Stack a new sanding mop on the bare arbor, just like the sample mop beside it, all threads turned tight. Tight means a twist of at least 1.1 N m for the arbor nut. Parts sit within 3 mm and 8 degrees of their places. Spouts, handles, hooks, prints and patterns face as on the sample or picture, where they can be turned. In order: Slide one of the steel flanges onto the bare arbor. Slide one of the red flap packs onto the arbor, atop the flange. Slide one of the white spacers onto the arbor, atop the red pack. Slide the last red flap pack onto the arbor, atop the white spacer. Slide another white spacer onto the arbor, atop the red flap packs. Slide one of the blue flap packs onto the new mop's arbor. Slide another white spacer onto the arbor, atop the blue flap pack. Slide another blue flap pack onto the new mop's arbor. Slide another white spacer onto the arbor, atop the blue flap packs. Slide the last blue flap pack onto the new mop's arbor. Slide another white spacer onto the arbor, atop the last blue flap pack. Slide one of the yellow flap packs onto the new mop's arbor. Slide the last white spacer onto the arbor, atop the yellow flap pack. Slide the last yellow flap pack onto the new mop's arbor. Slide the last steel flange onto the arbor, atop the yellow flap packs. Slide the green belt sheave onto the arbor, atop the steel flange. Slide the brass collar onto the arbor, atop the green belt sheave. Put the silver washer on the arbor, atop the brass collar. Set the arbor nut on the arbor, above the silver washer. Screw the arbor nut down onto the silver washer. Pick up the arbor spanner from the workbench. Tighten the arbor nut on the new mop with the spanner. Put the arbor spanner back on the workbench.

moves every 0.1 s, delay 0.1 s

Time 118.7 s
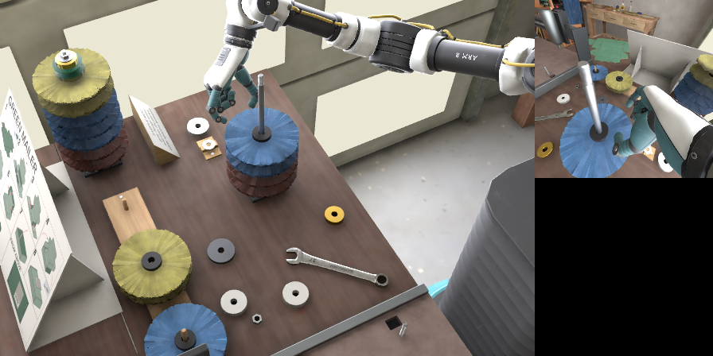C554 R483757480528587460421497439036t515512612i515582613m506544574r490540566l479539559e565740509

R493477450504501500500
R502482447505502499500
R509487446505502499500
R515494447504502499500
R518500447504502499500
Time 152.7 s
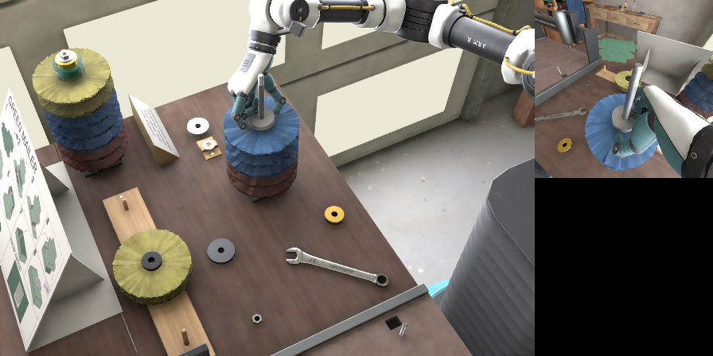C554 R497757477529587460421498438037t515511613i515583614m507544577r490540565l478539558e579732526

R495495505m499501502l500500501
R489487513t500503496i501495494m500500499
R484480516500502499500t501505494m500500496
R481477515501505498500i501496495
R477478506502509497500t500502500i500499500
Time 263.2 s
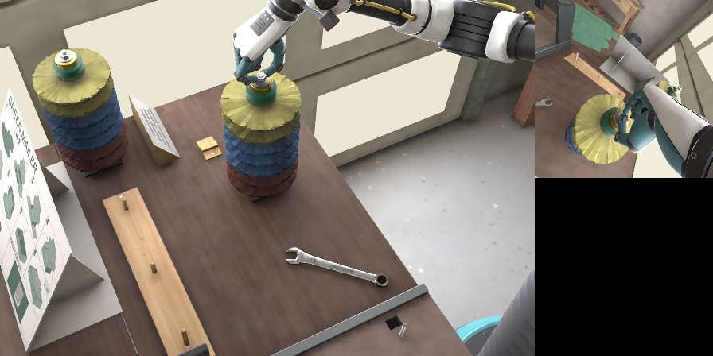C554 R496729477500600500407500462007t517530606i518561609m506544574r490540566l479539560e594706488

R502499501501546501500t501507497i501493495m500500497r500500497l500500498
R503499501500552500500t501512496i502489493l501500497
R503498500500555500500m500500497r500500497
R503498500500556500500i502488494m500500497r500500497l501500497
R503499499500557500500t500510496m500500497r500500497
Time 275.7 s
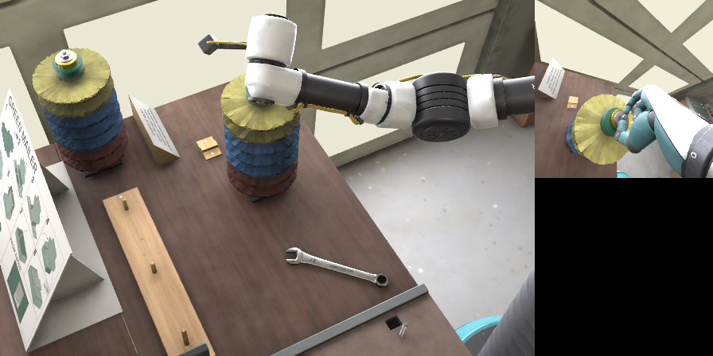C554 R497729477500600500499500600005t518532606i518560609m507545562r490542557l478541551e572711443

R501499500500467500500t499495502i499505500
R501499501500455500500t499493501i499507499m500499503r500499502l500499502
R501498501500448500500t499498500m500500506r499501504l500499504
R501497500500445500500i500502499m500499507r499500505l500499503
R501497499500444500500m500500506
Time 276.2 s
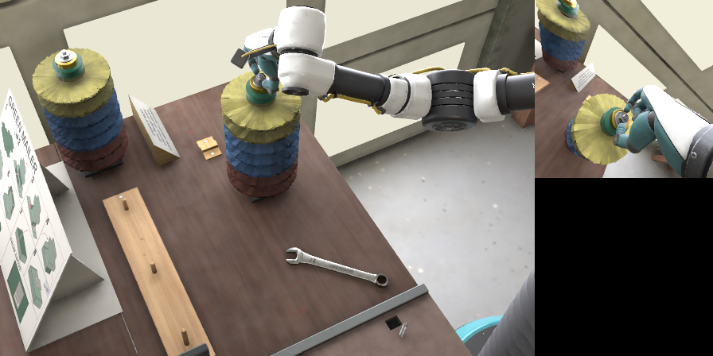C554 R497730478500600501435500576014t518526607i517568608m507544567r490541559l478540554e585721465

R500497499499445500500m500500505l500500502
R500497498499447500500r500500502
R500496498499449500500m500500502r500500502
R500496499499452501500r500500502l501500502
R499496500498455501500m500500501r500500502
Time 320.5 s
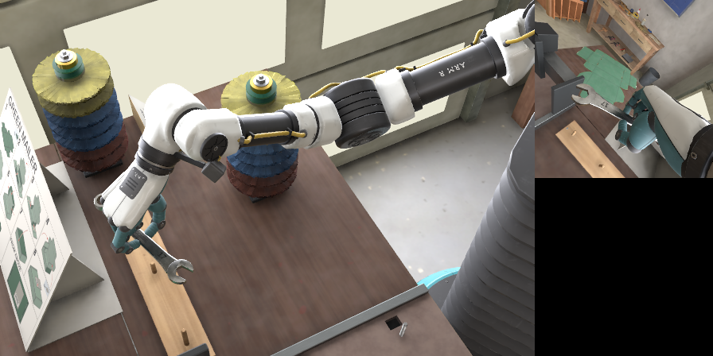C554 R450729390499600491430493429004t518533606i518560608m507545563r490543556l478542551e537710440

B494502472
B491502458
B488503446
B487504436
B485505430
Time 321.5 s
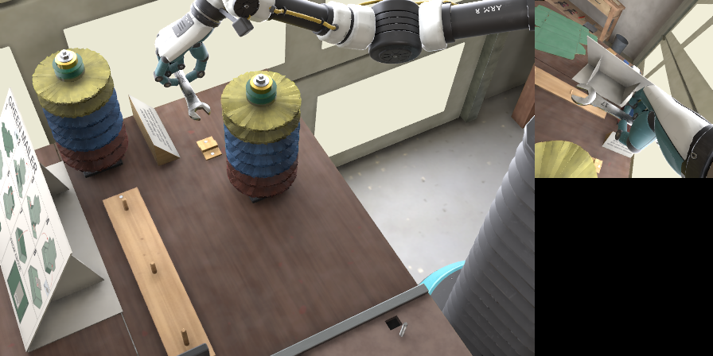C554 R461729481495600492408493463004t518533606i518560608m507545563r490543556l478542551e559710489

B491503459
B494502472
B498501487
hold
hold
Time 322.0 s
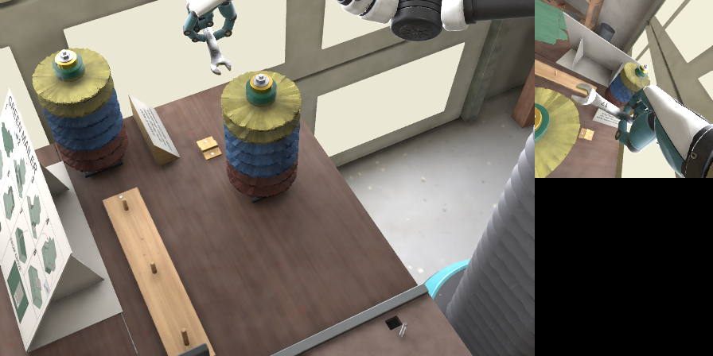C554 R471729504494600493404492473004t518533606i518560608m507545563r490543556l478542551e570709504

hold
hold
hold
hold
hold
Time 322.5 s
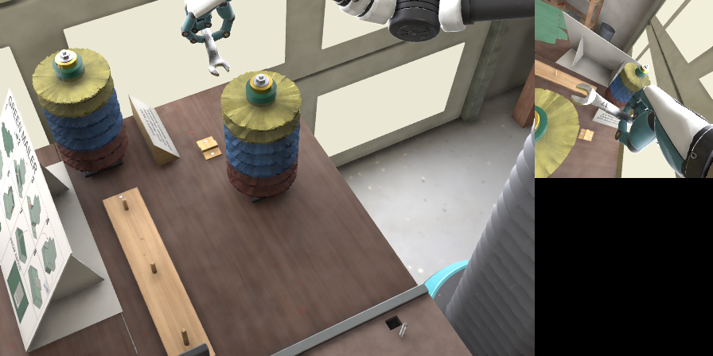C554 R470729504494600493404492473004t518533606i518560608m507545563r490543556l478542551e570710504

hold
hold
hold
R503489502500497500500
R504481503500494500500
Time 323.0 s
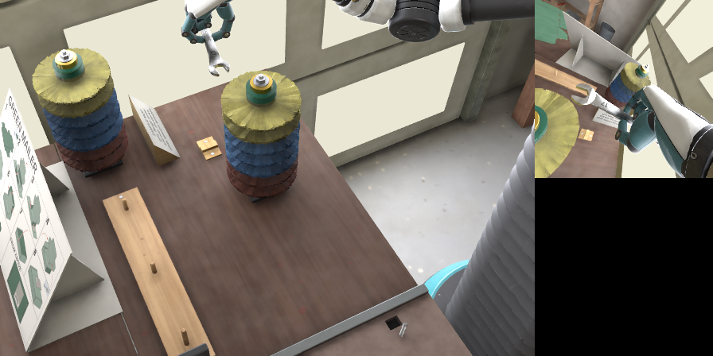C554 R470728504495600493404493472004t518533606i518560608m507545563r490543556l478542551e570709504

R505474501500491500500
R507476497500488500500
R508482493500486500500
R510492490500484500500
R511507489500485500500
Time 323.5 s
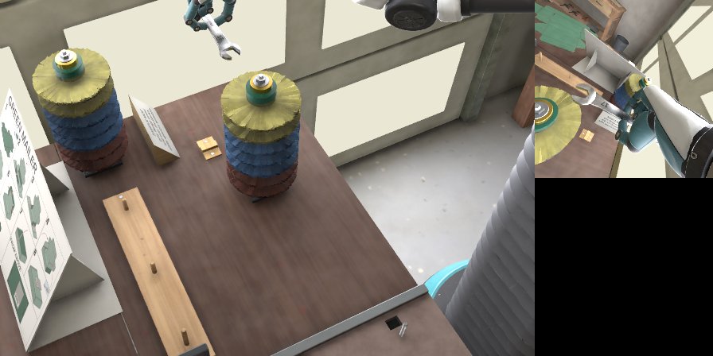C554 R473720502496600492413493451004t518533606i518560608m507545563r490543556l478542551e567702504

R511517491500487500500
R511519493500491500500
R510512494500495500500
R507506495
R504500497
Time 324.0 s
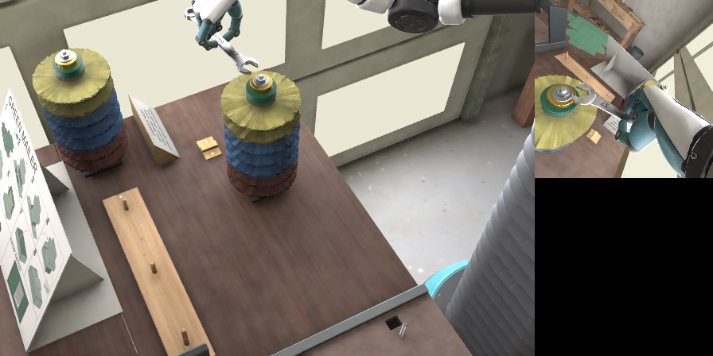C554 R477728499498600492421493439004t518533606i518560608m507545563r490543556l478542551e570707506

hold
hold
hold
R505501498499500500500
R507504496
R507505497501501502500
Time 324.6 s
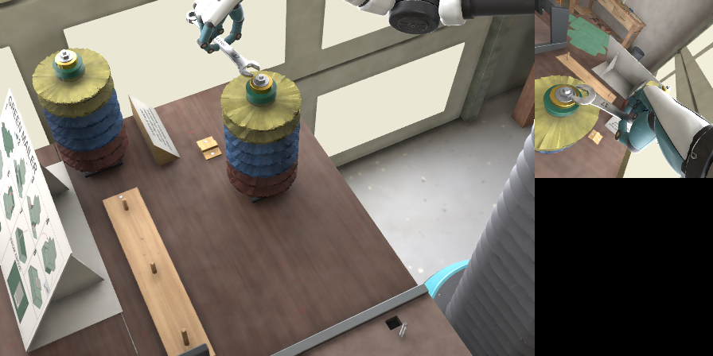C554 R477729498498600491421493439004t518533606i518560608m507545563r490543556l478542551e571708507

R505502497503501503500
R504500498
R505498497
R505497497
R505497497
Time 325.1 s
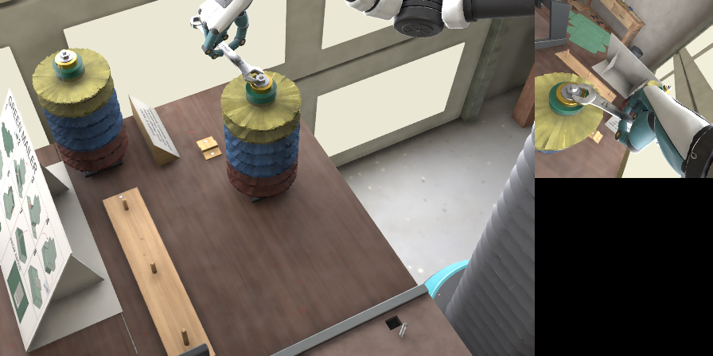C554 R479731497495600494420492440004t518533606i518560608m507545563r490543556l478542551e574712509

R506497496
R508498495
R508497495
R508497495
hold
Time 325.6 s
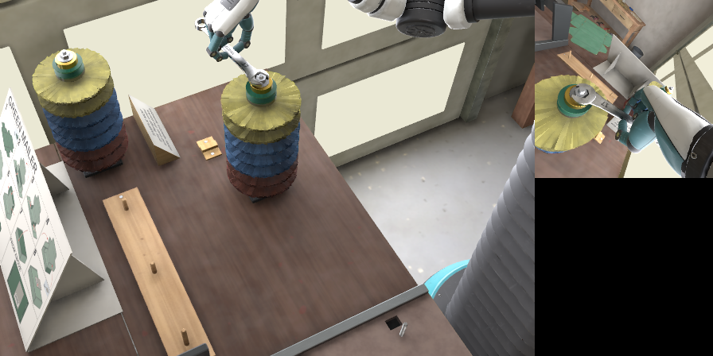C554 R482731495495600494420492440004t517533606i518560608m507545563r490543556l478542551e576715512

hold
hold
hold
R505497501500503501500t504517490i504482488
R508497503500506501500
R511497504500508500500
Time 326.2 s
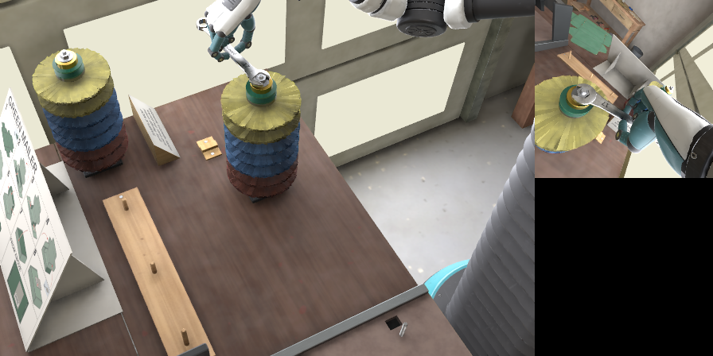C554 R482731495495600494419492443004t518533606i518560608m507545563r490543556l478542551e578716514

R511497504500509500500
R512497504500510500500
R513497503500511500500
R514497503500510500500
R514498503500510500500
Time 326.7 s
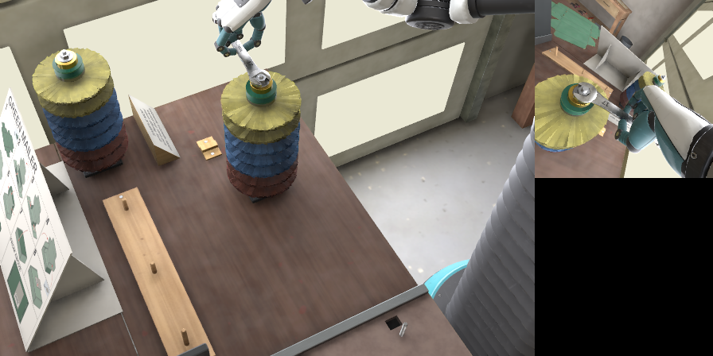C554 R486731498494600495411492456004t518534606i518560608m507545563r490543556l478542551e583718520

R514497502500510500500
R515497502500510500500t502516492
R515497502500510500500
R515497501500510500500
R514497501500509500500
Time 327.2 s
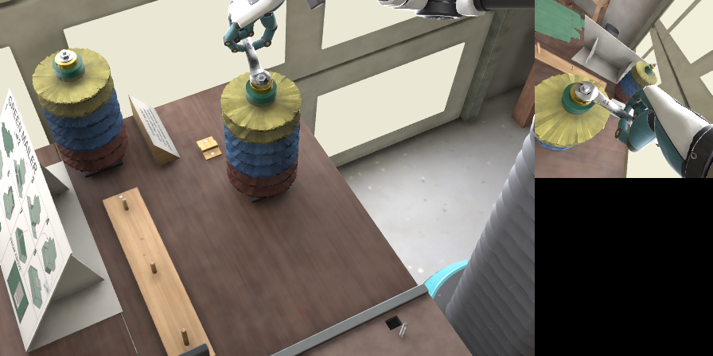C554 R491731500493600495404492472003t519535606i518562608m507545563r490543556l478542551e589718527

R512497500500507500500
R509498499t501513493i504479487
Rt501513491
hold
hold
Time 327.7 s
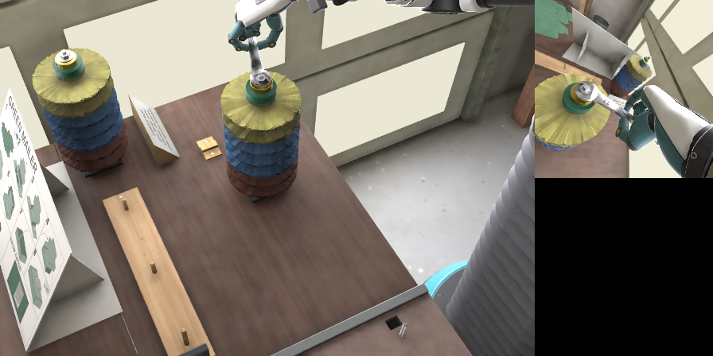C554 R493731500493600496402492482002t519538605i519564609m507545563r490543556l478542551e591718530

hold
R508498499501502500500
R509498499501504500500
R509498499500504500500
R509498499500503500500
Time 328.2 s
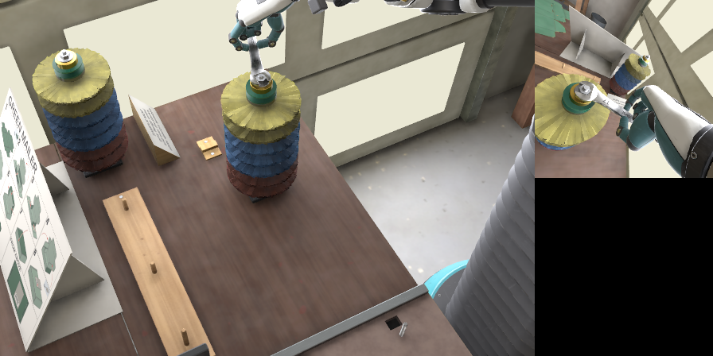C554 R494731500493600497401493486001t518540603i519566610m507545563r490543556l478542551e591719530

hold
hold
R501498498500497500500
R494498497500494500500
R495498497
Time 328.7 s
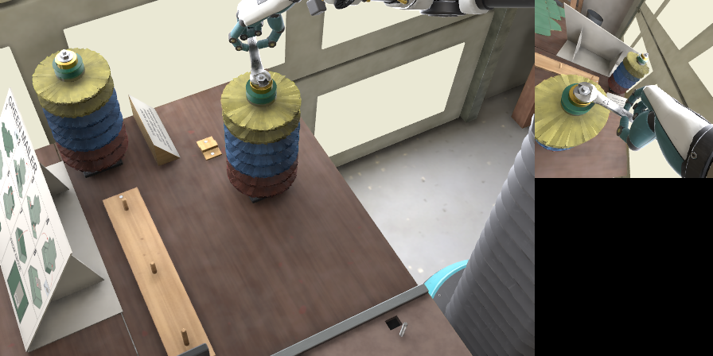C554 R494731500493600497401493487001t518539604i519566610m507545563r490543556l478542551e591719529

hold
R499499499500499501500t502515491i503480487
hold
hold
R499496504t502512493i504482489
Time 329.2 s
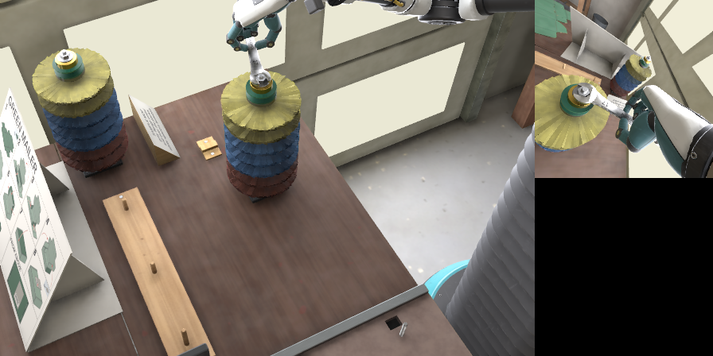C554 R492731500493600496402493483003t518536604i518562609m507545563r490543556l478542551e588721525

R497495509t501511494i503484491
R495494513t501510495i503485492
R495494513t501510495i503487493
R497495508
Rt500509495i502488493
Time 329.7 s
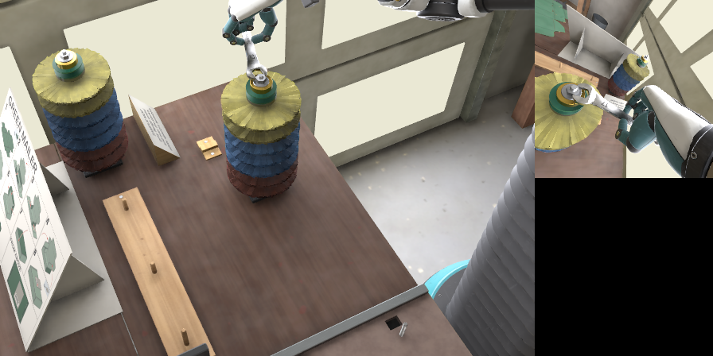C554 R490730504493600497402493483004t518535605i518561609m507545563r490543556l478542551e588718526

Ri501489494
Ri501490495
Ri502491496
hold
R502497500
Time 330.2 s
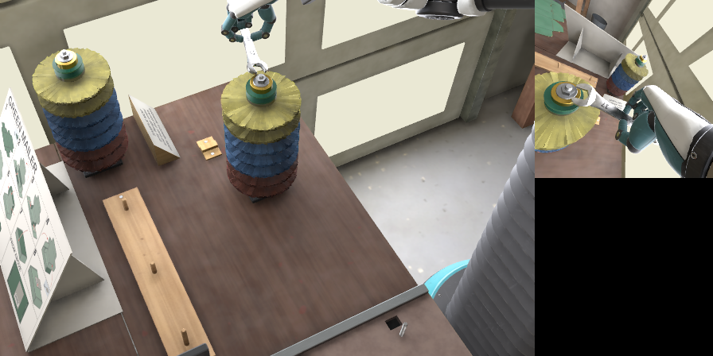C554 R489730505493600496402492483004t517534606i518560608m507545563r490543556l478542551e587718526

R500491504
R498485508500499500500
R497480506500494500500
R498478500500488500500
R501479488501485501500
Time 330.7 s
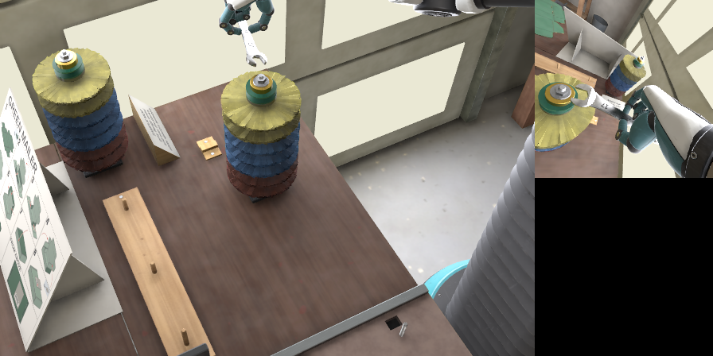C554 R488725507493600496403493477004t517534606i519560608m507545563r490543556l478542551e585714526

R505482476501484501500t501510494i501492497
R509485466500484500500
R510487460500484500500
R511490456500484500500t501512493i501490496
R513493454500484500500
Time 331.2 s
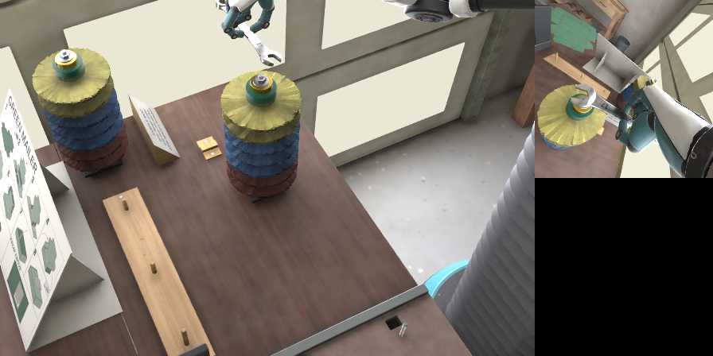C554 R491718492494600495413492451004t517534606i518561609m507545563r490543556l478542551e579715517

R514495454500485500500
R514498455500486500500
R515501455500487500500
R516505455500487500500
R516510456500488500500
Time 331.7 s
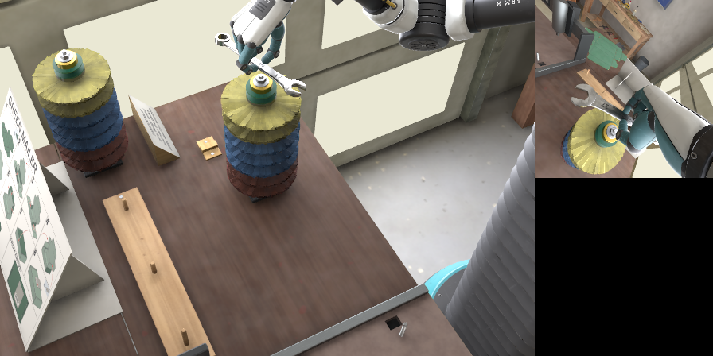C554 R497718469495600494429492430004t517534606i518561609m507545563r490543556l478542551e576721502

R516514458500488500500
R517519461500489500500
R518523464500489500500
R518527467500490500500
R517529469500491500500
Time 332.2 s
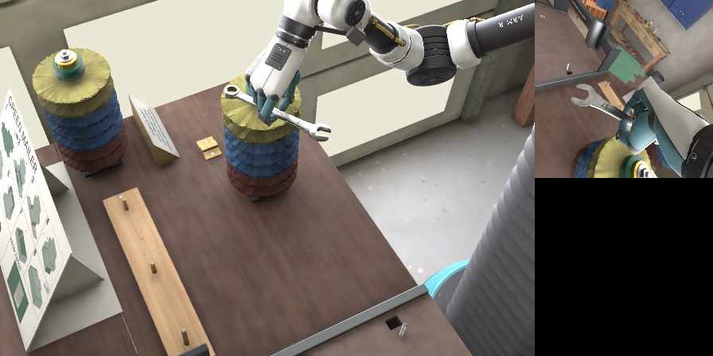C554 R504727450496600494443493418004t517534606i518561609m507545563r490543556l478542551e578729491

R518532471500492500500
R518533474500493500500t502513492i502491497
R519535476500494500500
R519536479500495500500
R520537482500495500500
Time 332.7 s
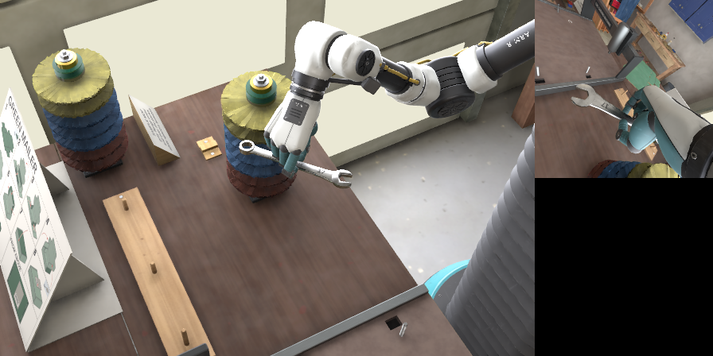C554 R514747434498600493456493411004t518535605i518562611m507545563r490543556l478542551e590742480

R520537484500496500500t501512492i501489495
R520538485500496500500
R520539486500497500500
R520539487500497501500
R520539488500497501500
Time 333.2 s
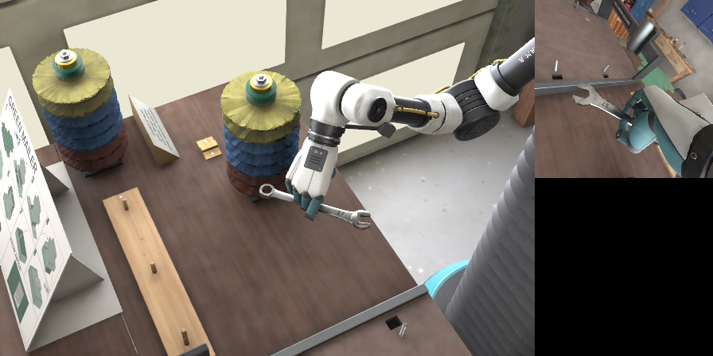C554 R523766427498600493462493408004t517535605i518562611m507545563r490543556l478542551e600750476

R519540489500497500500
R518540490500498500500
R518542491500498500500
R517541492500498501500
R514540494500498501500
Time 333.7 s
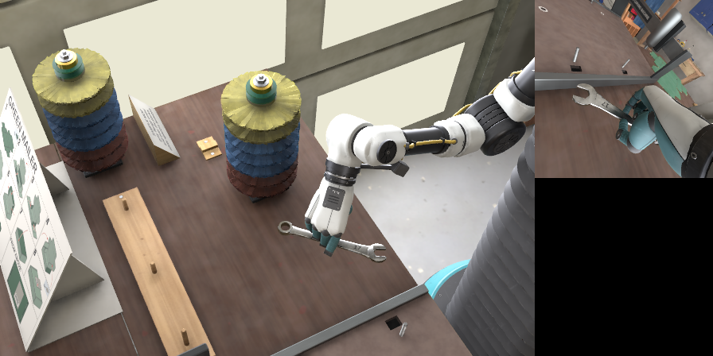C554 R533790422498600493467493406004t517535605i517562611m507545563r490543556l478542551e615756471

R510538496
R505530498500499500500
R502523499
R501517500
R501513500t501509494i502492496
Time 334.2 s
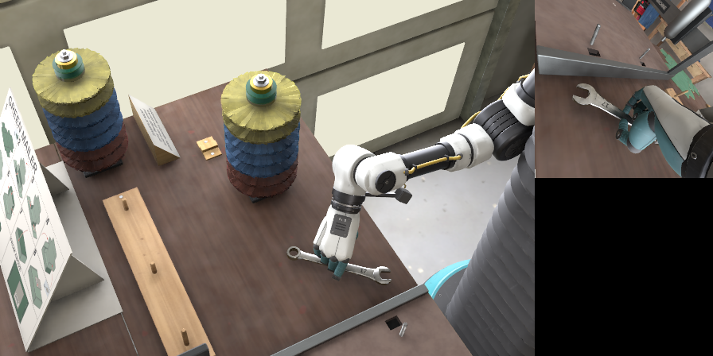C554 R536808420498600493469493405004t517535605i517562611m507545563r490543556l478542551e617757471

R501506500t500503498i500497499
Rt500499500i500501500
R501500500t500497501i499504500
Rt500495501i499506500
Rt500491499i499510499m500499505r500500503l501498503
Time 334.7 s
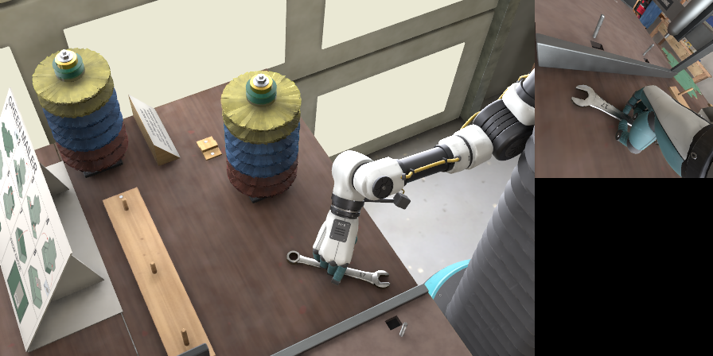C554 R536811420498600493469493405007t517533606i517563610m507545563r490543556l478542551e617757471

Rt500491500i499509498m500498507r500499503l501497504
Rt500496500m500498507r500498507l500498504
Ri500501499m500500506r500499504
Ri500497500m500500505r500499503l501498503
Rt500501501r500500502l501499503
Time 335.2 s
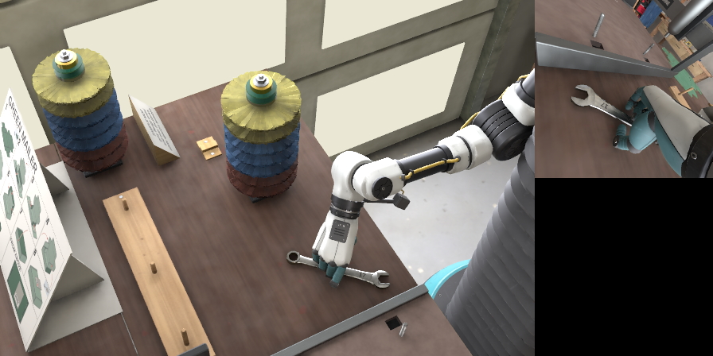C554 R536811420498600493469493405018t517525606i517572608m507543571r490541562l478540555e617757471

hold
Ri500499500r500500502
Rt500500501i500499500r500500502l500500501
R501493499l500500502
R501483499r500500502
R505473500t498488503i498512503
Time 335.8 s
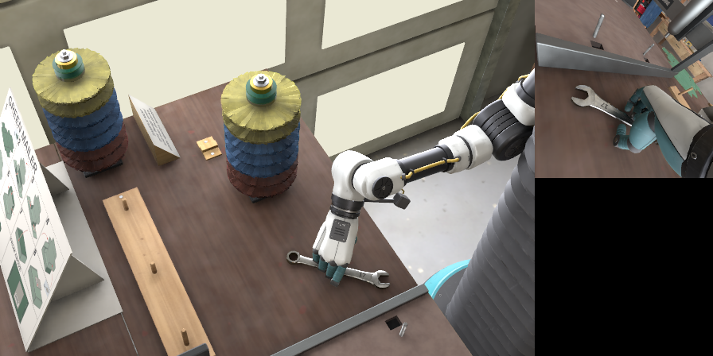C554 R536810420498600493469493405016t517525607i517569608m507543574r490541565l479539559e617757471

R513467502t497483510i498515509
R520463503
R524459503i500508506
R524462503t499498502i500503503
R520469502
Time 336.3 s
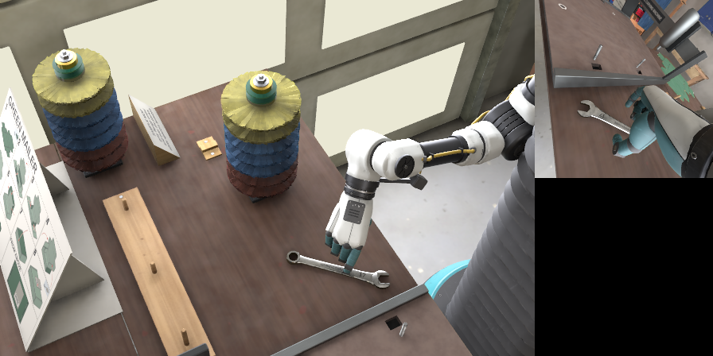C554 R543793422497600493468493405040t514509617i515584617m507543574r490541566l479539560e623759472

R513479501t501500500
R506490500
hold
hold
hold
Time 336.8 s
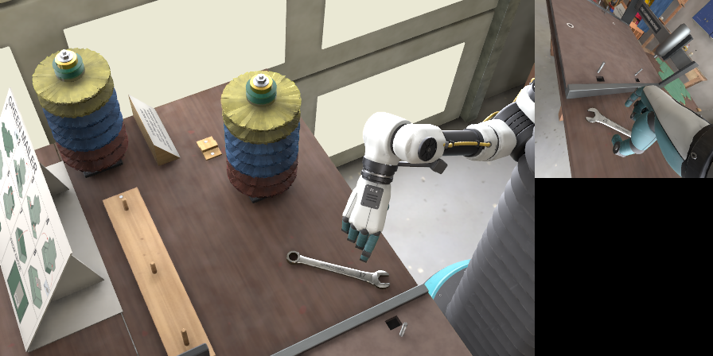C554 R549785422498600493468493405041t515508617i515586618m507543574r490541566l479539560e627760472

R501498499
hold
hold
hold
hold
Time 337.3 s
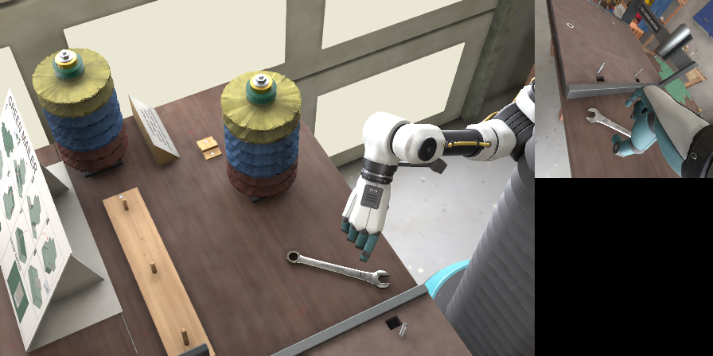C554 R549784422498600493469493405041t515508617i515586618m507543574r490541566l479539560e627760472

hold
hold
hold
hold
hold
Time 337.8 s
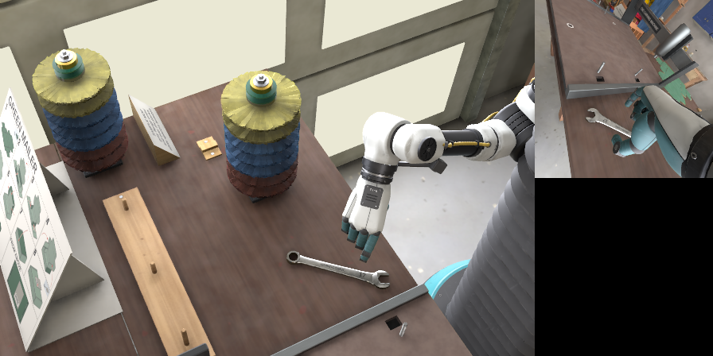C554 R548784422498600493469493405041t515508617i515586618m507543574r490541566l479539560e627760472

done
